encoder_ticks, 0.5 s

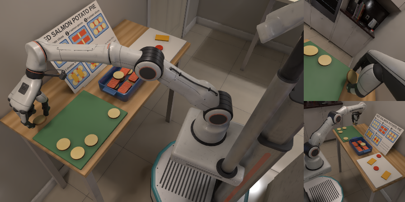R joints -16 49 46 12 85 -99, 739 329 74, 1 1 -100, 13 99 1, 32, tips 22 29 177, 22 101 178, 9 62 97, -14 58 86, -31 57 78. Torso joints 391. Base. Camera 97 678 909, 23 -59 -77, -92 -39 3
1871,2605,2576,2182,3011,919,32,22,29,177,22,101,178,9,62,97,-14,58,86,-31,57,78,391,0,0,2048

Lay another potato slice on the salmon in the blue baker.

1878,2581,2614,2188,3005,907,17,21,32,177,21,97,178,9,62,96,-15,58,86,-30,57,79,391,0,0,2048
